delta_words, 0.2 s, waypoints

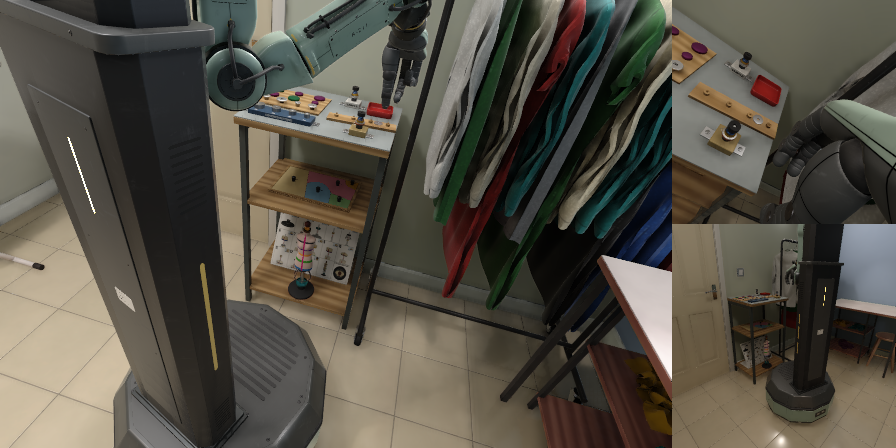R 159 241 836, 0 100 -1, 37 1 93, 43, tips 20 25 149, 31 87 150, 8 87 150, -14 48 80. Base. Camera 1209, 8 60 80, 99 -13 0

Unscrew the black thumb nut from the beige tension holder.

R left 16 up 2 away 51 tipaway 1 ccw 2 open 2t500499500i500500500m500500500r500500500 B500500500
